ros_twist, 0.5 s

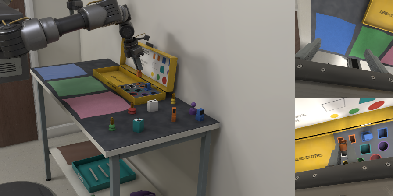R 691 -110 920, 34 -1 -94, -2 -100 0, 15. L 541 330 1093, 0 0 -100, 0 -100 0, 110. Base. Camera -215 -1605 1436, 50 78 -36, 85 -53 2

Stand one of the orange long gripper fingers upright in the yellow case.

right_twist: {linear: {x: 0.013, y: 0.024, z: -0.063}, angular: {x: 0.01, y: 0.01, z: -0.03}}
right_gripper: {position: 0.010}
left_twist: {linear: {x: 0.000, y: 0.000, z: 0.000}, angular: {x: 0.00, y: 0.00, z: 0.00}}
left_gripper: {position: 0.110}
cmd_vel: {linear: {x: 0.000, y: 0.000}, angular: {z: 0.000}}
